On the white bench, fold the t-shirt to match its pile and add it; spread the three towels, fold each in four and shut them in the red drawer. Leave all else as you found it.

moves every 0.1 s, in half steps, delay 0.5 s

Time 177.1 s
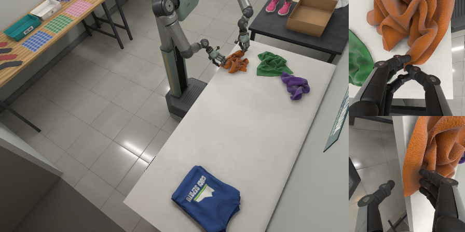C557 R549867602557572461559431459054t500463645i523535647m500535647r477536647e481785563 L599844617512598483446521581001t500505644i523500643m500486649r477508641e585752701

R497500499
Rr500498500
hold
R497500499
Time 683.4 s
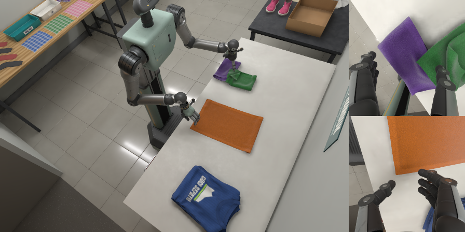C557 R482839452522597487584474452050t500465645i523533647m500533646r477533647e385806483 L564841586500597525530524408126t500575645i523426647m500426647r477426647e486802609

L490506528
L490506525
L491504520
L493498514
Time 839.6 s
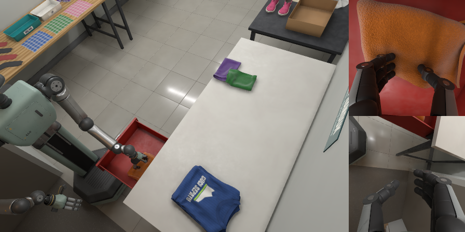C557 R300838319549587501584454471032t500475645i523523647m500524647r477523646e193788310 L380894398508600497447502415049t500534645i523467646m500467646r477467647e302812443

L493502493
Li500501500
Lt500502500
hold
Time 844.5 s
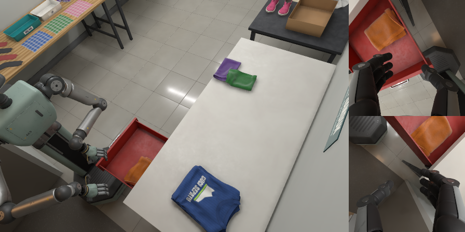C557 R337840333521597513593476527059t500461645i523537647m500537647r477537646e255763296 L324841390527596493407524471064t500542645i523460646m500460647r477461647e322807479

hold
hold
R497498499
hold
hold
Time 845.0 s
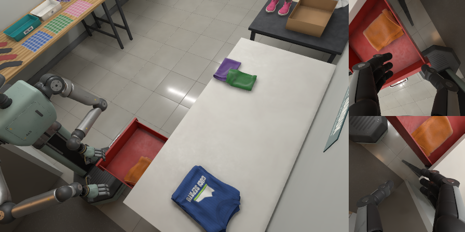C557 R337840333521597513593476528059t500461645i523537647m500537647r477537646e256763296 L323840390527596493407524472064t500542645i523460646m500460647r477461647e323807479

hold
B500501500
B501505501
B503511502
B504517502
B505523503
B506529504
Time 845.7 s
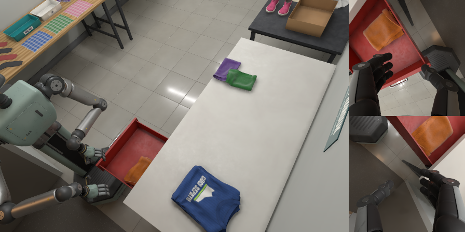C557 R337840333521597513593476528059t500461645i523537647m500537647r477537646e256763296 L323840390527596493407524472064t500542645i523460646m500460647r477461647e323807479

B508534505
B509538505
B510542506
B511548507
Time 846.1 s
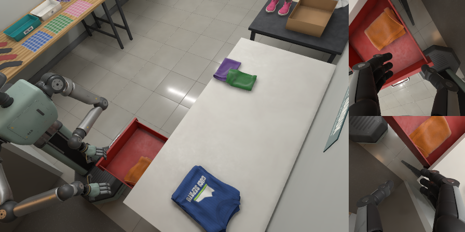C557 R342840338521597514593476528059t500461645i523537647m500537647r477537646e262763301 L328840395527596493407524471064t500542645i523460646m500460647r477461647e327807484

B512553507
B512556507
B513559508
B514562509
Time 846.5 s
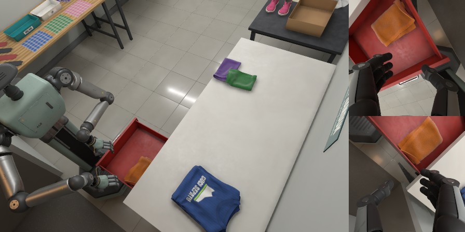C557 R356840351521597514592476530059t500461645i523537647m500537647r477537646e275763313 L340840408527596494408524470064t500542645i523460646m500460647r477461647e338807497

B514565509
B515568510
B515570510
B515569510
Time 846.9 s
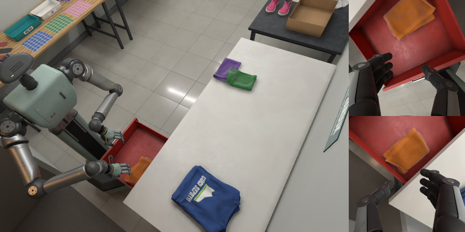C557 R375840371520597514592476532059t500461645i523537647m500537647r477537646e296763331 L359840428527596494408524468064t500542645i523460646m500460647r477461647e354807517

B516573510
B516571510
B516571510
B516572510
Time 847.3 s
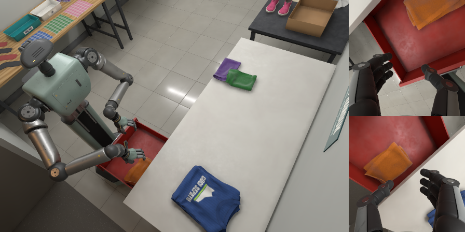C557 R395840393520597515591476534059t500461645i523537647m500537647r477537646e320763353 L377840449527596495409524466064t500542645i523460646m500460647r477461647e373807541

B516571510
B516570510
B515568509
B514565509
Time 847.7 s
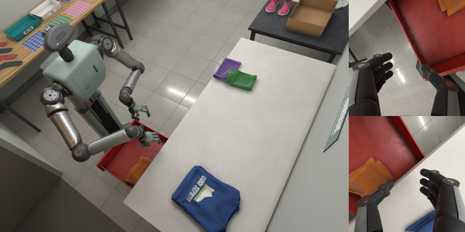C557 R419840420519597515590476537059t500461645i523537647m500537647r477537646e345763379 L399840476528596496410524463064t500542645i523460646m500460647r477461647e392807568

B513562509
B513558508
B512555508
B512552507
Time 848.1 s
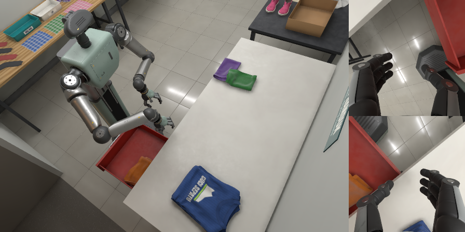C557 R442840448519597516589476540059t500461645i523537647m500537647r477537646e368763403 L420840503528596496412524460064t500542645i523460646m500460647r477461647e410807594

B511547507
B510543506
B508538505
B507532504
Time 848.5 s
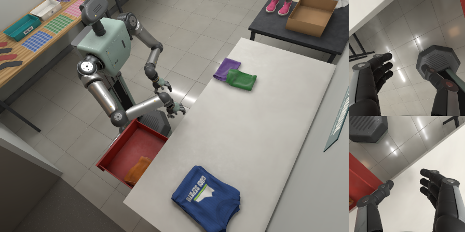C557 R462840475518597516587476542059t500461645i523537647m500537647r477537646e388763425 L439840529528596497413524457064t500542645i523460646m500460647r477461647e425807617

R495498498 B506527504
B505522503
B504516502
B503511502
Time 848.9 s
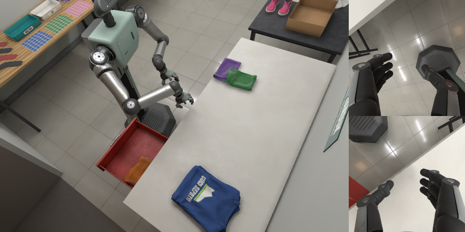C557 R476840493518597516587476544059t500461645i523537647m500537647r477537646e402763442 L452841547528596498413524456064t500542645i523460646m500460647r477461647e435807634

hold
B503500502
B509497507
B518495514
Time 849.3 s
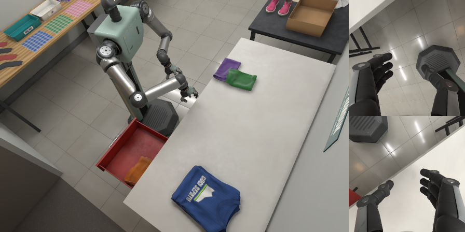C557 R482840502518597517586476545059t500461645i523537647m500537647r477537646e409763451 L458840556528596498414524455064t500542645i523460646m500460647r477461647e441807643

B526494520
B533493525
B539491530
B545489534
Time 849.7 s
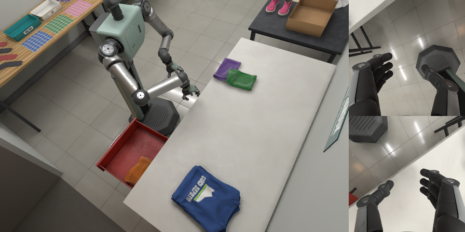C557 R484840503518597517586476546059t500461645i523537647m500537647r477537646e412763451 L459840557528596498414524454064t500542645i523460646m500460647r477461647e442807643

B551488538
B554488541
B556488544
B557488544
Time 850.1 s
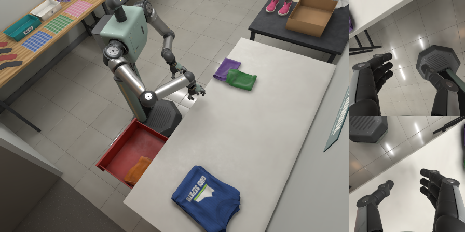C557 R502840504517597518582476552059t500461645i523537647m500537647r477537646e433763447 L473841555528596500418524448064t500542645i523460646m500460647r477461647e448807640

B559487545
B557487544
B556488544
B551489539
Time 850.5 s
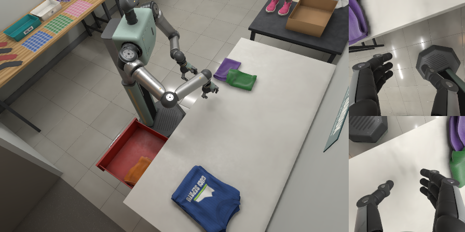C557 R529840507514597520575476561059t500461645i523537647m500537647r477537646e468763443 L494841555528596504425524439064t500542645i523460646m500460647r477461647e459807637

B549489537
B544490534
B537491529
B531493524
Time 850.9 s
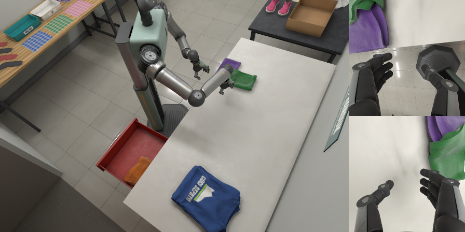C557 R555840514512597522567476570059t500461645i523537647m500537647r477537646e506763443 L514841557527596507433524430064t500542645i523460646m500460647r477461647e472807635

B523494517
B515496512
B506498506
hold
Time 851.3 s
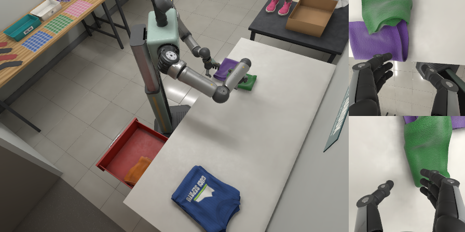C557 R580840525509597523559476577059t500461645i523537647m500537647r477537646e536763447 L535841562526596510442524423064t500542645i523460646m500460647r477461647e482807634

hold
hold
hold
hold
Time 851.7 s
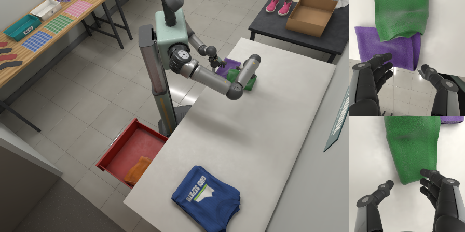C557 R588840528508597523556476580059t500461645i523537647m500537647r477537646e547763449 L541841565525596511445524420064t500542645i523460646m500460647r477461647e486807634

hold
hold
hold
hold
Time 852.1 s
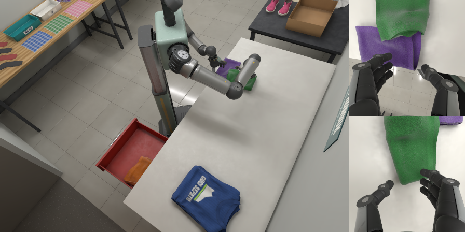C557 R587840529508597523556476580059t500461645i523537647m500537647r477537646e546763449 L540840565526596511445524420064t500542645i523460646m500460647r477461647e485807634

R498506502500498500500 L498506500
R498516504e504496504 L500516500502500502500
R496522504498496500500e505494507 L500522500
R496524504498496498500e505496509 L502524500502498502500
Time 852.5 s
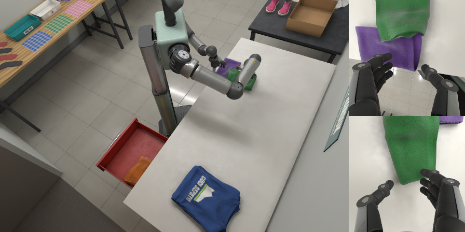C557 R588840529508597523556476580059t500461645i523537647m500537647r477537646e547763449 L541840565525596511445524420064t500542645i523460646m500460647r477461647e485807634

R495528506498494498500 L500528500504498504500
R495530506498494498500 L500530500504498504500
R495530506500494498500 L502530500502498504500
R495532506500494500500 L502530500502498504500
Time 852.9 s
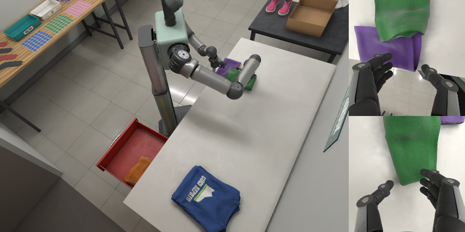C557 R587843529508597523554477581059t500461645i523537647m500537647r477537646e547762450 L541843565524596512444524420064t500542645i523460646m500460647r477461647e485808633

R496530504498496500500 L502530498
R496526504498496498500 L502526500504500502500
R497522506498496498500 L500522500
R496518504 L500516500502500502500
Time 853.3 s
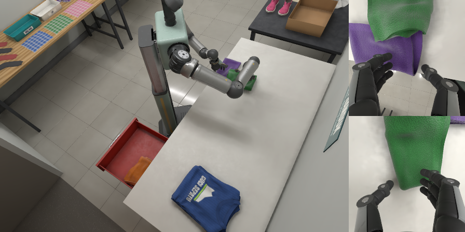C557 R587849530508597522551477583059t500461645i523537647m500537647r477537646e547764451 L542849565522597514445524420064t500542645i523460646m500460647r477461647e483809631

R496508502500498500500 L498510500
R498502500 L498502500
hold
hold
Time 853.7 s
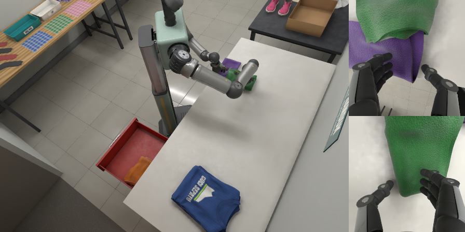C557 R586856531508597522548477585059t500461645i523537647m500537647r477537646e547767454 L542856565519597517445524420064t500542645i523460646m500460647r477461647e483810628

hold
R498500502 L500500502
R498502502
R498504500 L498502500
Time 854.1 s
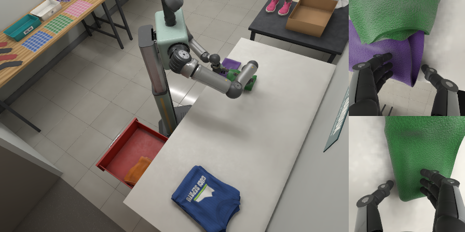C557 R586858531507597521547478586059t500461645i523537647m500537647r477537646e546767454 L542857564518597517445524420064t500542645i523460646m500460647r477461647e482810628

R498502500 L498502500
R498502502
R500504502 L498500502
R500504502 L498502502
R498502502
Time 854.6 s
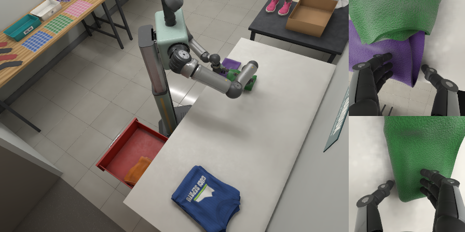C557 R586859531507597521547478585059t500461645i523537647m500537647r477537646e546768454 L543858565518597517445524420064t500542645i523460646m500460647r477461647e482810628

hold
hold
hold
R498500500 L500500500t500499500
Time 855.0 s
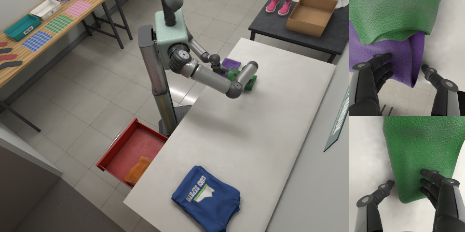C557 R587859531507597522547478585059t500461645i523537647m500537647r477537646e546768455 L543858565518597517445524420064t500542645i523460646m500460647r477461647e482810628

R498502502 L500502500
hold
R498504502 L498502502
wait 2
L500504502
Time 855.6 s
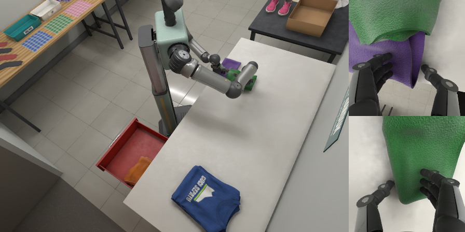C557 R586860532507597521547478585059t500461645i523537647m500537647r477537646e546768455 L543859565518597517445524420063t500541645i523460646m500460647r477461647e482810627

hold
hold
hold
R500502502t500503500i500496500m500496500r500497500 L500502504502498498500t500496500i500503500m500504500r500503500
R500502504502500498500t500505500i500495500m500495500r500495500 Lt500495500i500505500m500505500r500505500
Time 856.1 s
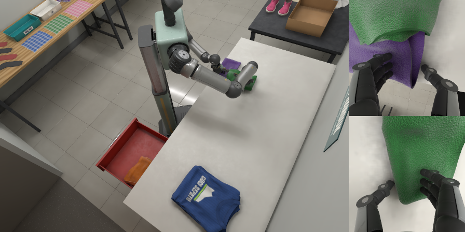C557 R586860532507597521547478586059t500461645i523537647m500537647r477537646e546768456 L543859565518597516445524420063t500541645i523460646m500460647r477461647e481811627

R501502506i500495500m500495500 L501504506504500496500
R499502506502500498500t500505500i500495500m500494499r500495500 L501502506t500495500i500505500m500505500r500505500
R499502506t500505500i500495500m500494499r500495500 L501502508504500498500t500495500i500505500m500505500r500505500
R501502506504500498500t500505500i500495500m500494500r500495500 L501502508504500496500t500495500i500505500m500505500r500505500
R501502506t500505500i500495500r500495500 L501502506504500496500t500495500i500505500m500505500r500505500
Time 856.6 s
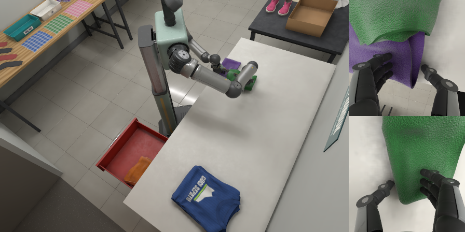C557 R587860532508597521547478585055t500462645i523535647m500535647r477535646e546768456 L543859565518597517445524420059t500539645i523462646m500463647r477462647e482811627

R500502504t500504500i500495500m500495500r500495500 L501502506504500498500t500496500i500505500m500505500r500505500
R499502506502500498500t500505500i500495500m500495500r500495500 L501502506504500498500t500496500i500505500m500505500r500505500
R499502506i500495500m500495500r500495500 L501502506504500496500t500496500i500505500m500505500r500505500
R499502506t500504500i500495500m500495500r500495500 L501502506t500496500i500504500m500505500r500505500
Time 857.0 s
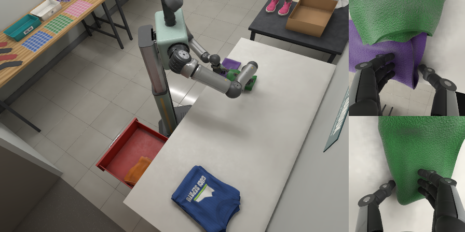C557 R587860533508597522547476585046t500467645i523531647m500530646r477531647e546769456 L543859566519596519445527421051t500535645i523467646m500467647r477467647e484810629

R499502506502500500500t500504500i500495500m500495500r500495500 L501502508502500498500t500496500i500504500m500505500r500505500
R499502506t500504500i500494500m500494500r500495500 L501502508504500498500t500496500i500504500m500506500r500505500
R500504504502500498500t500504500i500494500m500494500r500495500 L501502506504498496500t500496501i500504501m500506500r500505500
R500504504t500505500i500494500m500494500r500495500 L501500506t500496501i500504501m500506500r500505500
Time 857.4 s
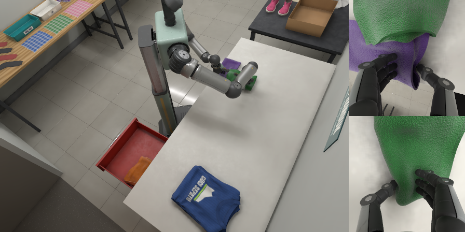C557 R588860534510597524546474585036t500471645i523525647m500525647r477525647e546769456 L544859567521595522446530422040t500531644i523472646m500473647r477473647e486809630

R500502504i500494500m500494500r500495500 L501502506502500498500t500496500i500505500m500506499r500505500
R500502504500498500500t500505500i500494499m500494499r500495500 L500502504504500498500t500495500i500506500m500506500r500505500
Rt500505500i500493499m500493499r500495500 Lt500495500i500506500m500506500r500505500
R498504500500500500500t500506500r500495500 Lt500495500i500506500m500506500r500506500
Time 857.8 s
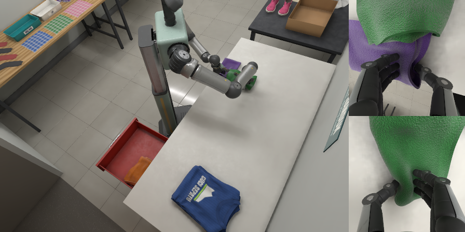C557 R589860535510596526546473584027t500475645i523520647m500519647r477520646e546769456 L545859568523594524447533422031t500527645i523477646m500478647r477478647e487808631

Ri500494500m500494500r500495500 L498502502t500495500i500506500m500507500r500506500
Rt500501500i500494500m500494500r500495500 Lt500494499i500507499m500508499r500506499
Rt500501499i500494499m500493499r500494499 Lt500494499i500507499m500508498r500507499
Ri500492499m500497499r500493499 L498502500t500498499i500507499m500504498r500507499
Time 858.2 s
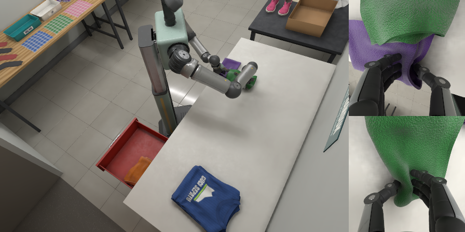C557 R589860536511596526545472585021t500477645i523515647m500516647r477516647e546769456 L545859569524594526447535423024t500524645i523481647m500482647r477482647e489807632

Ri500492499r500493499 Lt500499499i500507499r500507499
Li500507499r500507499
Ri500497499m500497499r500498499 Li500508499m500503499r500508499
R494506495t500513496i500493496m500493497r500494497 Lt500494498i500505498m500504498r500504498
Rt500522492i500488494m500488495r500489495 Lt500485495i500509496m500509497r500509496
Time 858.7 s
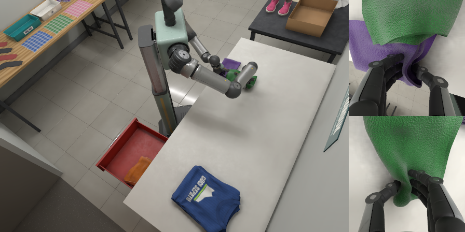C557 R589860537511596527545471584019t500476646i523509648m500513648r477511648e546769456 L546859569524593526447535423020t500523646i523488648m500486647r477488648e489807632

Rt500527488i500485493m500485494r500486494 Lt500476490i500513494m500513495r500513494
Lt500474488i500514493m500514494r500514493
Ri500486494m500486494r500488495 Lt500477489i500513494r500513494
Ri500487494 Lt500478490
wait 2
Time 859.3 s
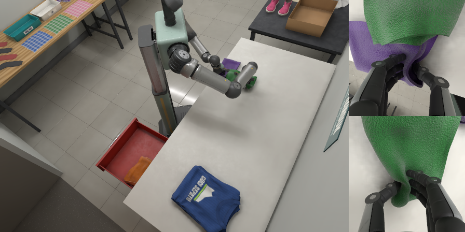C557 R589860536511596527545471584011t500482644i523507646m500511646r477508646e546769456 L546859569524593526447535423015t500520645i523491647m500487647r477491647e489807632

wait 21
R496498496 L496496500498502500500
R496490498498502502500 L496488500
R496484498 L498480500496500500500
R498478500498502502500 L500476502496500500500m500513495
R500472502 L498474504496502500500
R501468506498500502500 L500472504
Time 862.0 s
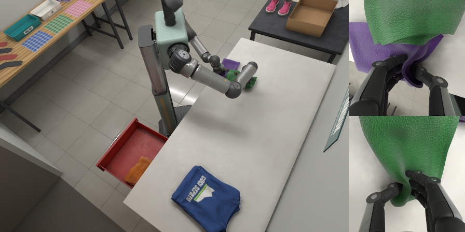C557 R589859536511596527545471584010t500483644i523506646m500511646r477507645e546769456 L546858569524594526447535423013t500518644i523492646m500488646r477492646e489807632

R502466504496502502500 L502468504496502498500
R502466504 L502466504496502498500
R502466504498502500500m500486495 L502466504496502498500
R501464506498502500500 L502466504496500498500
